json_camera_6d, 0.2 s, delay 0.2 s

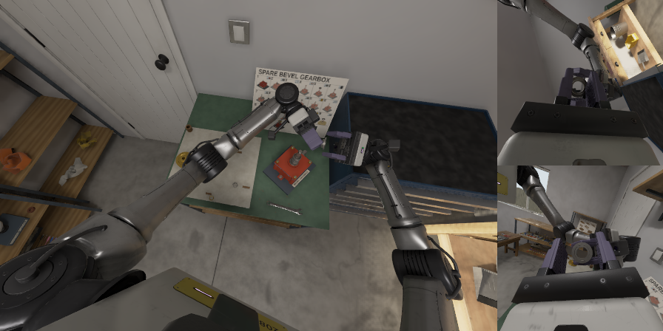R 239 -60 473, -93 -13 -36, 18 -98 -11, 50. L 201 -66 497, 45 86 -22, 46 -2 89, 24. Base. Head 22 68. Camera 1628, 0 -37 -93
{"right": {"position": [0.239, -0.060, 0.473], "rotation": [0.337, 0.164, -0.927, 0.175, -0.979, -0.109], "gripper": 0.050}, "left": {"position": [0.201, -0.066, 0.497], "rotation": [-0.762, 0.503, 0.408, 0.462, -0.019, 0.887], "gripper": 0.024}, "base": [0.000, 0.000, 0.000], "head": [0.391, 1.188]}

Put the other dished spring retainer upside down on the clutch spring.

{"right": {"position": [0.239, -0.060, 0.473], "rotation": [0.337, 0.164, -0.927, 0.175, -0.979, -0.109], "gripper": 0.028}, "left": {"position": [0.201, -0.066, 0.497], "rotation": [-0.762, 0.503, 0.408, 0.462, -0.019, 0.887], "gripper": 0.016}, "base": [0.000, 0.000, 0.000], "head": [0.392, 1.187]}
